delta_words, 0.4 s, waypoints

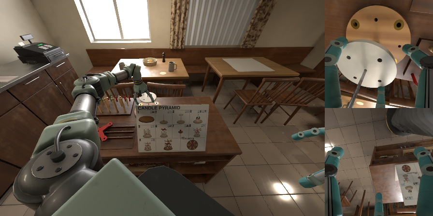R 390 279 96, 0 100 0, -80 0 60, 142, tips 0 -82 147, 71 41 147, -71 41 147. L -140 510 660, 13 99 10, -77 16 -61, 128, tips 0 60 149, 69 -32 148, -71 -33 147. Base. Head 37 42. Camera 670, 0 68 74, 100 0 0

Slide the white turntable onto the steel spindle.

R right 0 tipaway 0 L down 77 tipaway 0 close 15t500501500i480503504m520504505 B500500500
